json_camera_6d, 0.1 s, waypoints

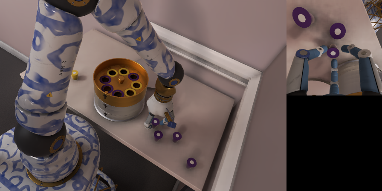R 44 96 745, -13 63 77, -98 -22 1, 41, tips 0 -28 147, 25 14 147, -25 15 147. Base. Camera 664, 14 -63 -77
{"arm": {"position": [0.044, 0.096, 0.745], "rotation": [-0.172, 0.747, -0.642, -0.976, -0.218, 0.008], "gripper": 0.041, "thumb": [0.000, -0.028, 0.147], "index": [0.025, 0.014, 0.147], "middle": [-0.025, 0.015, 0.147]}, "base": [0.000, 0.000, 0.000]}

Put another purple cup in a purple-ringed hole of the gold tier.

{"arm": {"position": [0.043, 0.097, 0.746], "rotation": [-0.172, 0.747, -0.642, -0.976, -0.218, 0.009], "gripper": 0.031, "thumb": [0.000, -0.023, 0.147], "index": [0.021, 0.011, 0.147], "middle": [-0.021, 0.012, 0.147]}, "base": [0.000, 0.000, 0.001]}
